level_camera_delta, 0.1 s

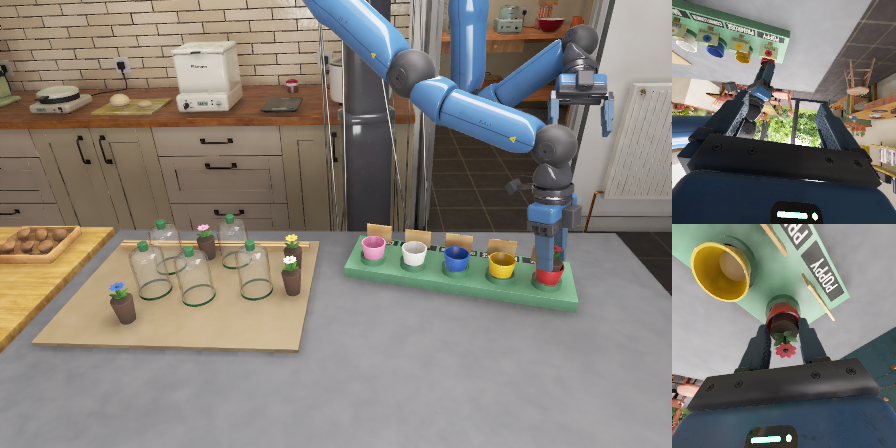R 398 511 727, 12 98 -14, 76 0 65, 40. L 513 326 947, -18 67 -72, 97 0 -24, 94. Base. Camera 1487, -2 50 87, 100 4 0

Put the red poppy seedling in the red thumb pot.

R500501500500500500509 L500500500 B500500500
